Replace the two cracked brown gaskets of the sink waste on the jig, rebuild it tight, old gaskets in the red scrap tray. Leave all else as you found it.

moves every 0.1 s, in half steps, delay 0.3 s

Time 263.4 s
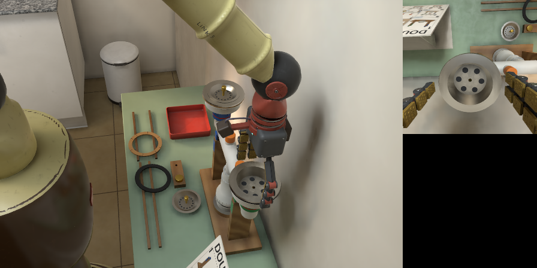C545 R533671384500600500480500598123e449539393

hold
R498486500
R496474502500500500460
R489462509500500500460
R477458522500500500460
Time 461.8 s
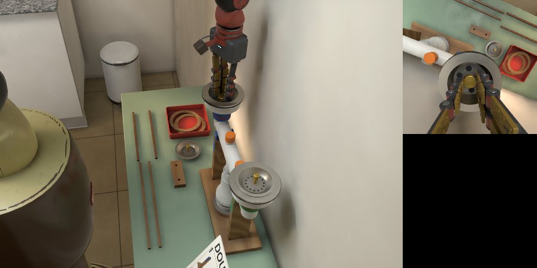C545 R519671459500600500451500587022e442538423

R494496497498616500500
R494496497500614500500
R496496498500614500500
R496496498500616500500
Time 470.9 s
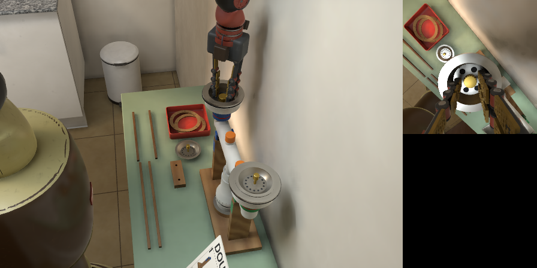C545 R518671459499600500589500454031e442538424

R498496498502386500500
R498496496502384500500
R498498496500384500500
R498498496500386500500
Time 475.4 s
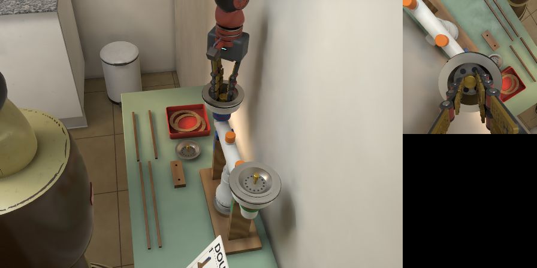C545 R519671459500600500415500552022e442538423

R496496498498616500500
R496496498500616500500
R496496498500616500500
R496496498500616500500
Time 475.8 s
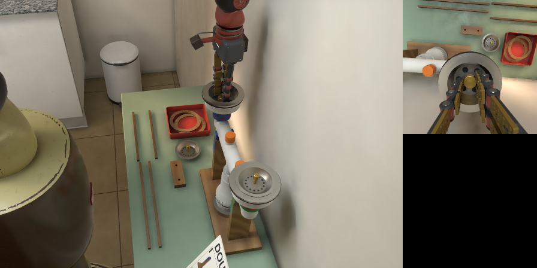C545 R519671459500600500470500595022e442538424

R496496498500616500500
R496496498500616498500
R496496498500616498500
R496496498500616500500
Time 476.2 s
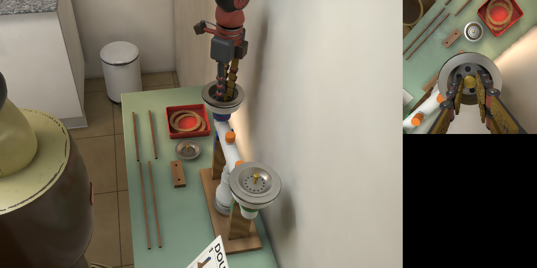C545 R518671459500600500557500582022e442538424

R496496498500618500500
R496498498500618500500
R496498498500594500500
R496498498500550500500
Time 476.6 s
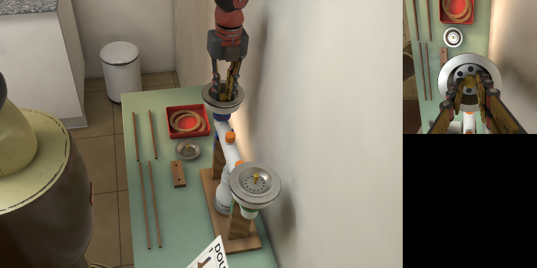C545 R518671459500600500599500515023e441538423

hold
hold
hold
R496498498500500502510
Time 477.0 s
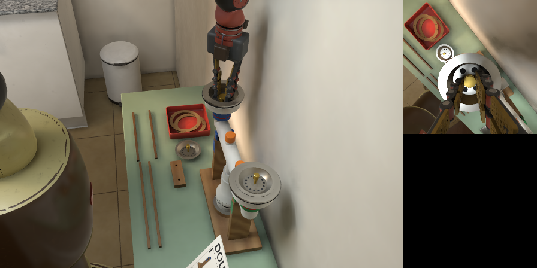C545 R519671459500600500589500455022e441538423

hold
hold
hold
hold
hold
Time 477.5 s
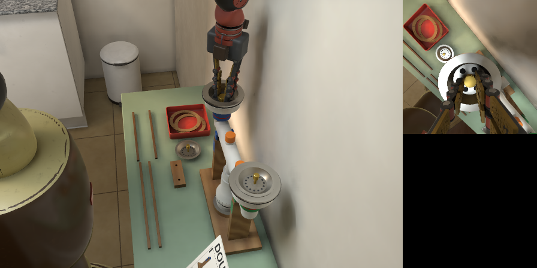C545 R518671459500600499589500454022e441538424

R500490496
R498480496
R496460498
R494440499
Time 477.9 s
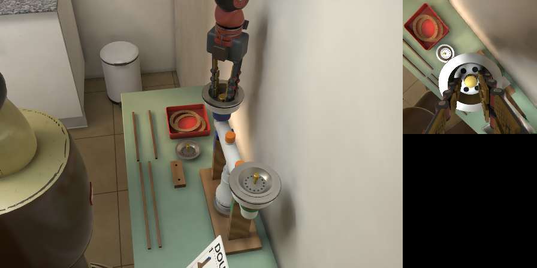C545 R518671459500600499589500454032e442538424

R477432507500494500500
R450442516500488500500
R422466527500478500500
R405490537500470500500
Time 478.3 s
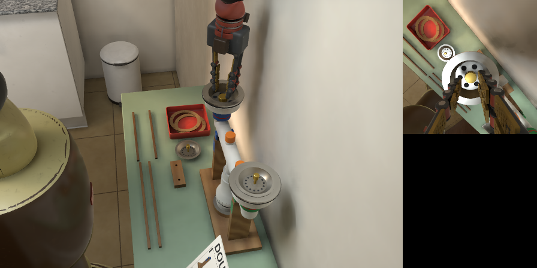C545 R518664459500600500589500454032e439535422

R402522543500464502500
R414552544502462502500
R433576540502462502500
R449594536502464502500
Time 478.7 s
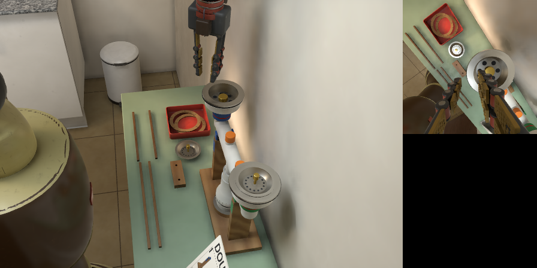C545 R504657465501600500594499467032e427530421

R462602534502464502500
R470606529502466500500
R477608524502468500500
R484612520502468500500
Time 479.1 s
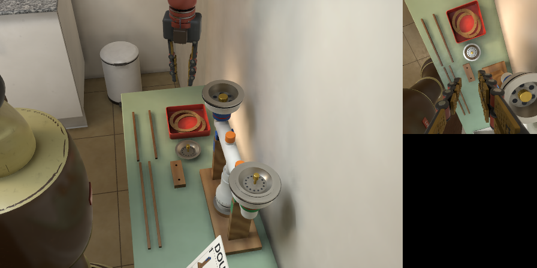C545 R490671474500600499600500493032e426532427

R496614514502468500500
R511614505502468500500
R525610495502468498500
R534608486502470498500
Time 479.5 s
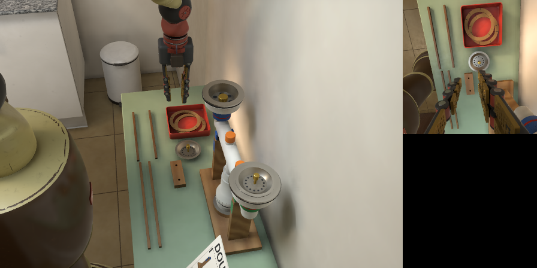C545 R485694480499600499599501516032e435543438

R536600482502476498500
R530592481502484498500
R520572488502492498500
R509548493
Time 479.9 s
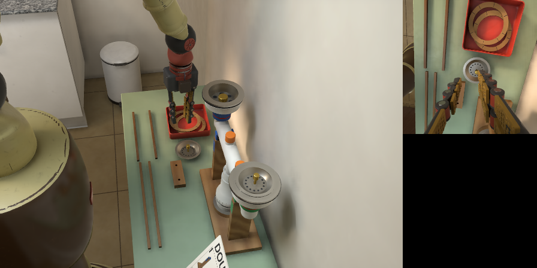C545 R489717481499600499592501538032e447558446

R502524496
R496510496
hold
hold
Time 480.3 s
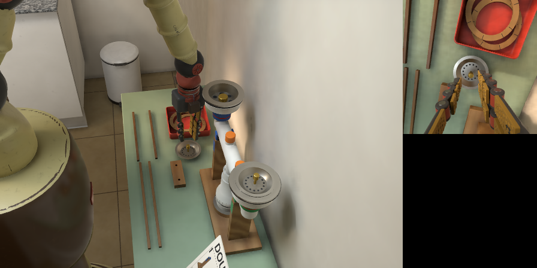C545 R494732479499600500589501545032e455570449

hold
hold
hold
R500498498
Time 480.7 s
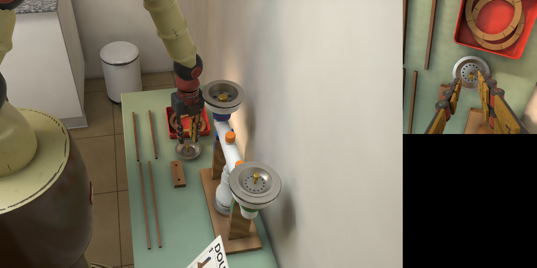C545 R494734478500600500589500545032e456571449

hold
R500498498
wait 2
R498506498
R498516498
R498532498
R500540500
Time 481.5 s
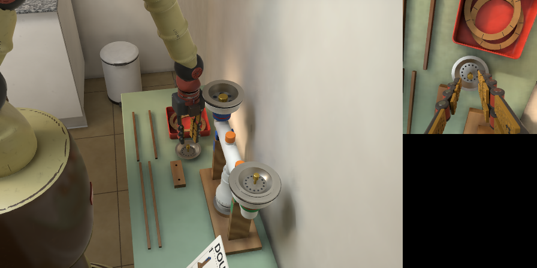C545 R494734478500600500589500545032e456571449

R498536498
R498522498
R498508498
hold
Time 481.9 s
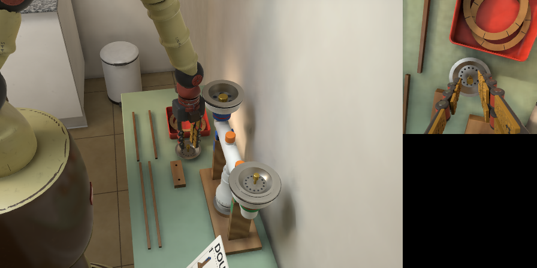C545 R494742479499600500589501545032e458576451

hold
R498496498500498500468
hold
hold
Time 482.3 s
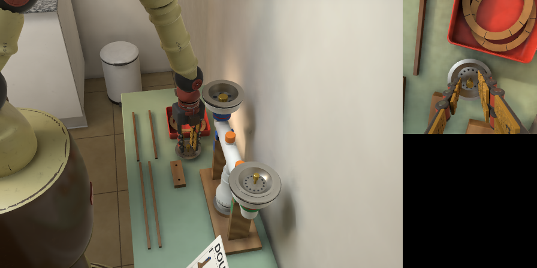C545 R494744479500600500589500545032e459579452

hold
hold
hold
hold
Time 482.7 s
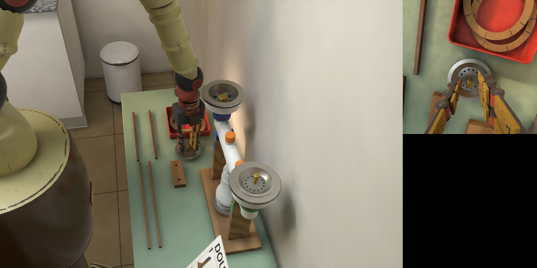C545 R494744479500600500589501546031e459579452

hold
hold
hold
hold
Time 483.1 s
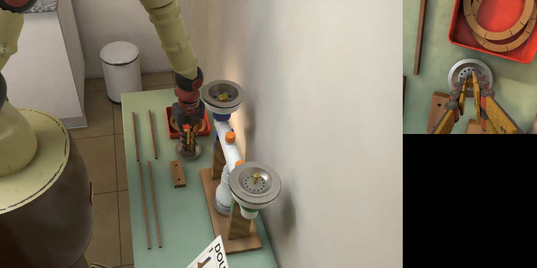C545 R494744479500600500589501546011e459579452

hold
hold
hold
R498486498
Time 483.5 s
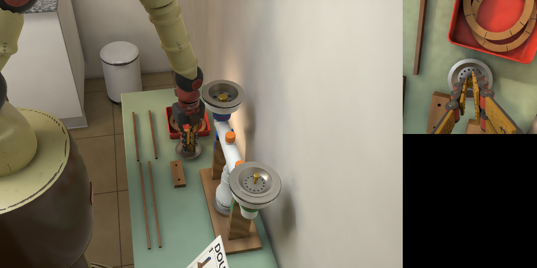C545 R494744479500600500589501546009e459579452

R498472498
R496448500
R492428501500498500500
R487406509500492500500
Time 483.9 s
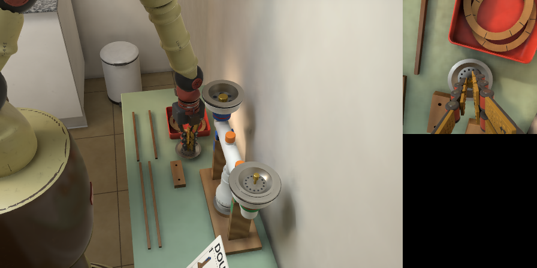C545 R494743479500600500589500546009e459579452

R478394514500484500500
R476390517500478502500
R476390519500474502500
R482388518498472502500
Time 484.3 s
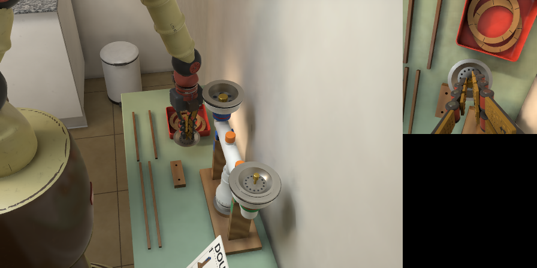C545 R493731479500600500588500548009e454568449

R488386515498472502500
R499386508500470502500
R506386503500470502500
R514386498500470502500
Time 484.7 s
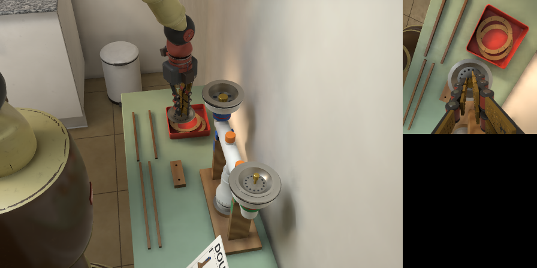C545 R488706484501600500577499564009e442552444

R519386492498470502500
R524388487500470502500
R528390481500468502500
R535396472500466500500
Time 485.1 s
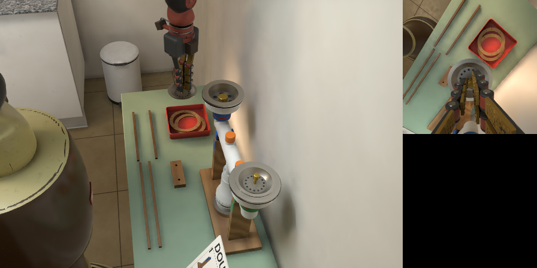C545 R490683485500600500562500579009e433540437

R543404461498466500500
R555418446498466500500
R564438435498464502500
R573466426500466502500
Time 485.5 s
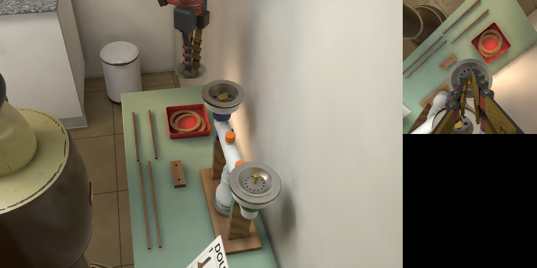C545 R496661481500600501542499591009e427532429

R575490424500470500500
R562518435498478498500
R542536453498486498500
R519552474
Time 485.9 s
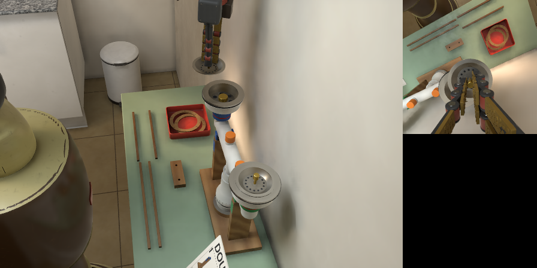C545 R510651467499600501519500598009e429530423

R505556491
R496546496
R496528498500500498523
R498510496
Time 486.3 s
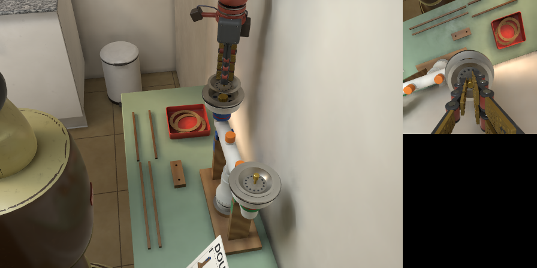C545 R519660459499600500511500599009e437534421

hold
hold
hold
hold
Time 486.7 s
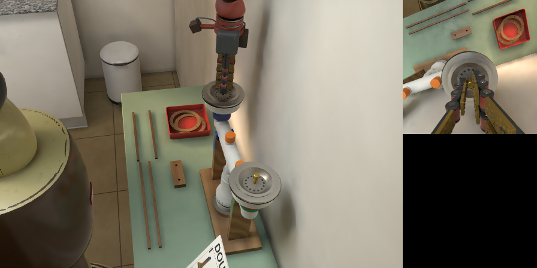C545 R518665459500600500511500599009e439536423

hold
hold
hold
hold
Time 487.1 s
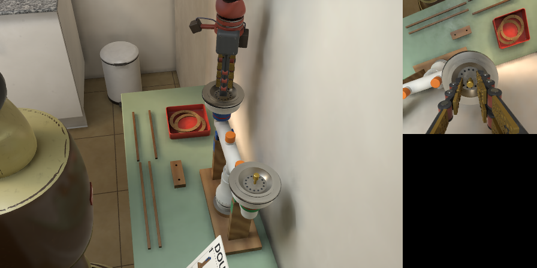C545 R519665459500600500511500599030e439536423

hold
hold
R496496498
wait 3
R496486496
R496474496500500500540
R493450495500500500540
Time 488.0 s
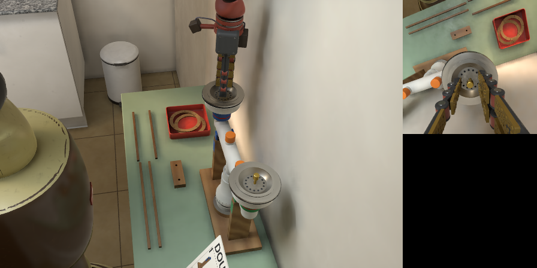C545 R518665459500600500511500599032e439536423

R485432494500500500540
R471414493500500500540
R455408489500500500540
R437410485500500500540
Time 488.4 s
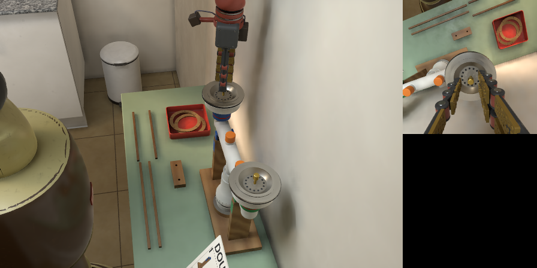C545 R518659459500600500511500599033e437534421

R423422483500500502539
R421444483
R429466484
R447484486
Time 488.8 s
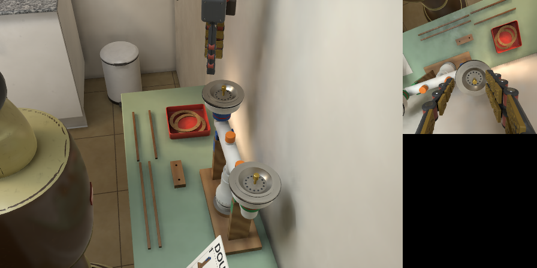C545 R508641457501600500511500599064e424526416

R467494490
R483498494
hold
hold
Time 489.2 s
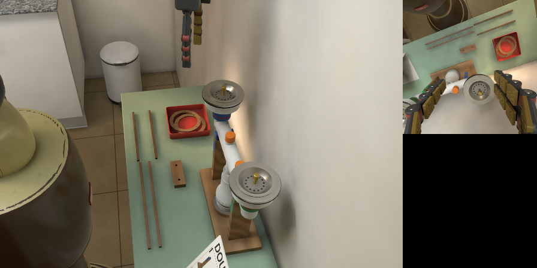C545 R495635454501600500511500599090e411522410

hold
hold
hold
hold
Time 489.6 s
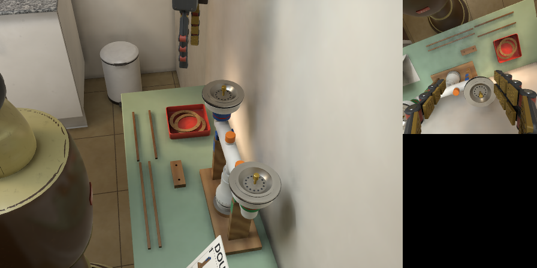C545 R494635454500600500511500599090e409521410

hold
hold
hold
hold
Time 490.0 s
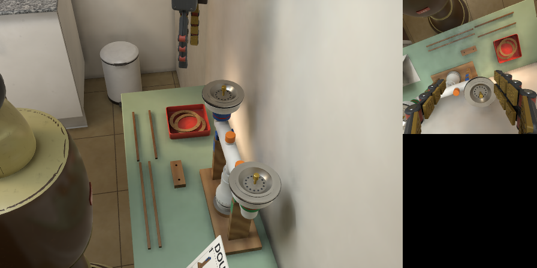C545 R494635454500600500511500599090e409521410

hold
hold
hold
hold
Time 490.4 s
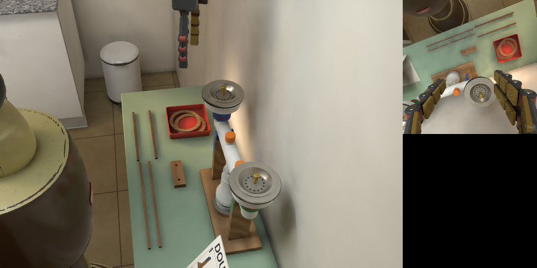C545 R494635454500600500511500599090e409521410

done
